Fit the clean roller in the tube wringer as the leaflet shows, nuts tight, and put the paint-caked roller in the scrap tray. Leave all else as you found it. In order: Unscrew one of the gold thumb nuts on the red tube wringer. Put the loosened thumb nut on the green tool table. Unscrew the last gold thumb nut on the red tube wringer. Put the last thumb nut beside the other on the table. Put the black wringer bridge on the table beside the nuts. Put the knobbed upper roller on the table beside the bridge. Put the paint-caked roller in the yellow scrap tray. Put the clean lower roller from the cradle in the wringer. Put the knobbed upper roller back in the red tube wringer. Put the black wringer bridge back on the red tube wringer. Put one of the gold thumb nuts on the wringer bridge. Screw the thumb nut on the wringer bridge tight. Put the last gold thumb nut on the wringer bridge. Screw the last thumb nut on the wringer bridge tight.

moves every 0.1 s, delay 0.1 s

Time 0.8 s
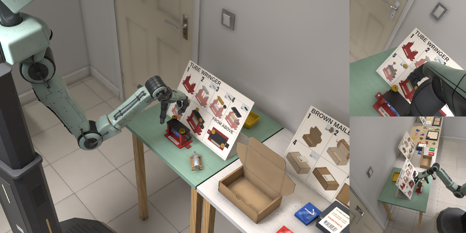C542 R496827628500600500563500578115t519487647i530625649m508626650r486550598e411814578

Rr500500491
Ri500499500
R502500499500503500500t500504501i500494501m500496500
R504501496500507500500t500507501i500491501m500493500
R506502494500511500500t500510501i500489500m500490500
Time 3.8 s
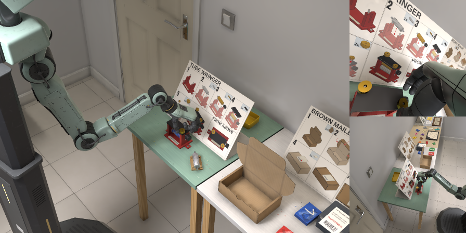C542 R511843618500600499598500518044t520521650i531584650m508585650r487548580e407815578

R515500495501501500500t500509499
R517499501t500511498
R516499508500502499500t503512498
R510499513t506512498
R502499516t507508499
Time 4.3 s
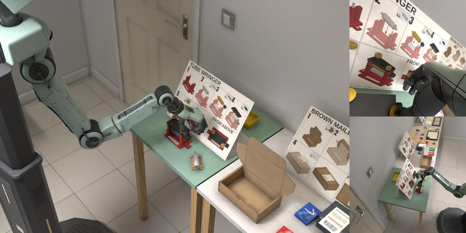C542 R518843619500600500599500516033t516532647i531584650m508585650r487548580e413813580

R494500514500502500500t506502500
R488500509t503499501
R485500503500501500500t502496502
R485501498500501500500t500494502
R487501493500501500500t498489503
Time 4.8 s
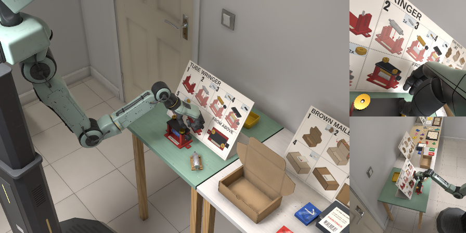C542 R513843623500600500599500513026t526539647i531584650m508585650r487548580e409814581

R491501487500501500500t495486503
R497502483t492486502
R504501483499502500500t488490500
R510500486t488497499
R515500492500501500500t491503499
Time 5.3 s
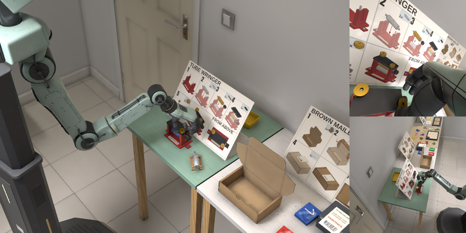C542 R512843616500600500599500511047t518519649i531584650m508585650r487548580e407815579

R516500500500501500500t496506499
R515499507t499507499
R510499511500501500500t503508500
R504499514t507508500
R496500514500502500500t510506500
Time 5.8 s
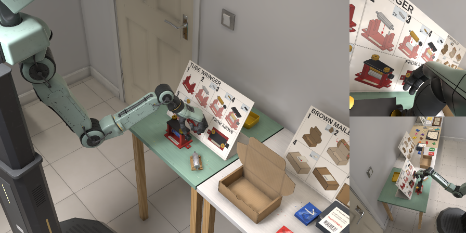C542 R518843619500600500600500509037t510528648i531584650m508585650r487548580e413813581

R488501513t512502501
R483501508500502500500t511497502
R482502501t508491502
R485502493500501500500t504487503
R489501487500501500500t499485502
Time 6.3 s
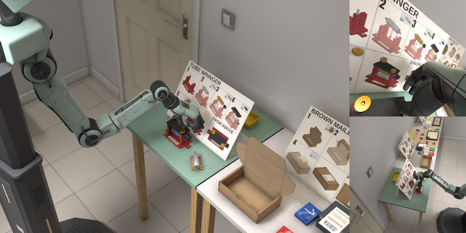C542 R512843622500600500600500507031t528535648i531584650m508585650r487548580e409815581

R494502488t495487502
R498501493500501500500t491492501
Rt490497500
Rt492501499
Rt494504499
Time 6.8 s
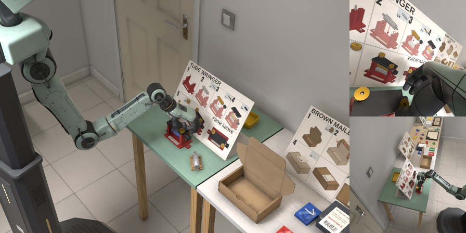C542 R510843619500600500600500505045t521520650i531584650m508585650r487548580e406815579

R502500496t496506499
R505500491t498507499
R509500490500501500500t500508499
R513500493t501509499
R515500500500501500500t503509499
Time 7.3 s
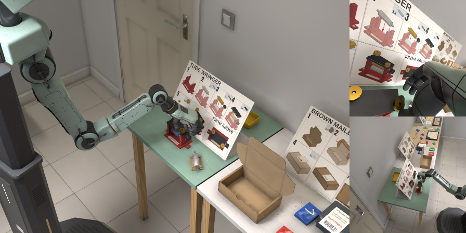C542 R513844615500600500600500504043t515522649i531584650m508585650r487548580e407815579

R515499507500502500500t504508499
R511499511t506507500
R504500514500501500500t506503500
R496500514500502500500t506500501
R489500512t506497501
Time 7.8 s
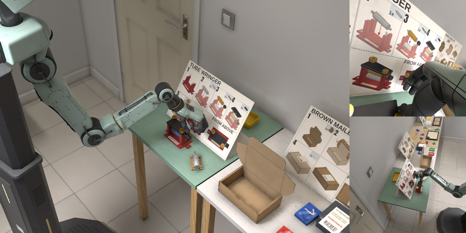C542 R518843620500600500600500502030t518536647i531584650m508585650r487548580e413813582

R485501507t505494502
R483502501500501500500t503491502
R485502495500502500500t499488502
R488502489t495486502
R494502485499501501500t493488501
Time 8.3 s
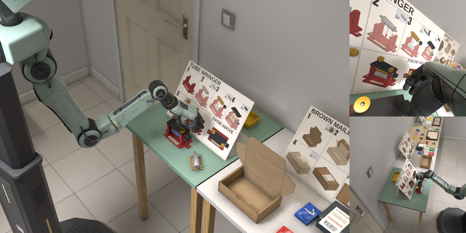C542 R512843621501600500600499499034t528532648i531584650m508585650r487548580e409814581

R501501483t490492500
R508500486500501500500t490499500
R513500491t492504499
R515499499500501500500t496507499
R515499505500502500500t500508499
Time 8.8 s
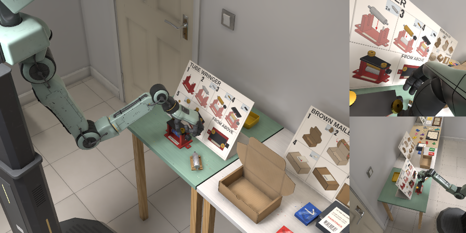C542 R515843615500600500600500497046t513520649i531584650m508585650r487548580e410814580

R511500510t503509500
R506500515500501499500t507509500
R498500516500502499500t510507501
R490501514t511502501
R484501510500502500500t510496501
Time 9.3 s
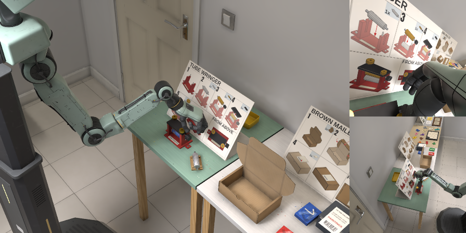C542 R517843621500600500600500495028t517537647i531584650m508585650r487548580e413813583

R482502503t507491502
R484502495t503488502
R488503489500501501500t498486502
R493502485500502501500t495488501
R499502483t491492501
